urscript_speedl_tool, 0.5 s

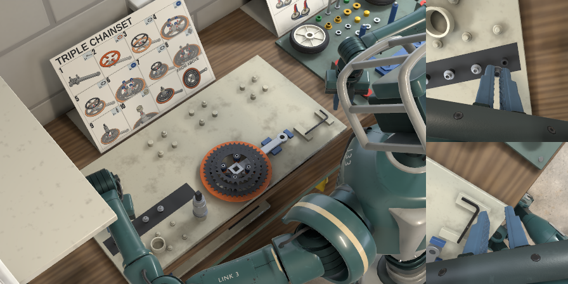R 306 1270 1029, 0 100 0, 100 0 -8, 23. L -288 1282 661, 0 100 -1, -97 0 -23, 9. Base. Camera 1347, -3 81 58, 100 4 0

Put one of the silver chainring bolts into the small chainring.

speedl(in_tool([0.000, 0.000, 0.000, 0.00, 0.00, 0.00]), a=5) # right
rq_move(202) # right
speedl(in_tool([-0.084, -0.221, -0.023, 0.01, -0.01, -1.67]), a=5) # left
rq_move(254) # left
set_base([0.000, 0.000, 0.000])
